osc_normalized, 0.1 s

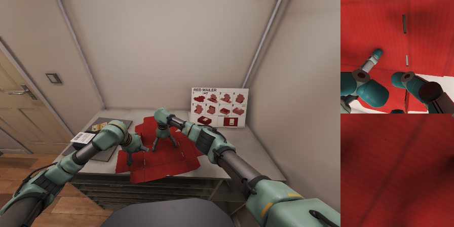R 591 -3 14, 0 0 -100, -99 -13 0, 142, tips 0 -83 146, 72 41 146, -71 41 147. L 496 126 100, 33 -22 -92, -50 79 -37, 10, tips 0 0 147, 17 -9 109, -17 -9 109. Base. Camera 107 -6 634, 79 -7 -61, -9 -100 0

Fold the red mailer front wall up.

[0.000, -0.002, 0.000, 0.000, 0.000, 0.000, -0.89, 0.000, 0.000, 0.000, 0.000, 0.000, 0.000, 0.000, 0.000, 0.000, -0.124, -0.078, -0.023, -0.011, 0.033, 0.166, 0.86, 0.000, 0.000, 0.000, 0.000, 0.000, 0.000, 0.000, 0.000, 0.000, 0.000, 0.000, 0.000]
